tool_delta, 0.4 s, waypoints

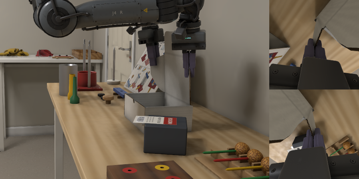R 167 131 1083, 10 99 14, 97 -7 -21, 6. L 79 132 1375, 16 98 -6, -69 7 -73, 6. Base. Camera 1186, 1 17 99, 100 -3 0

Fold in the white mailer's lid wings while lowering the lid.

R501480502491503532499 L500520502508503468500 B500500500
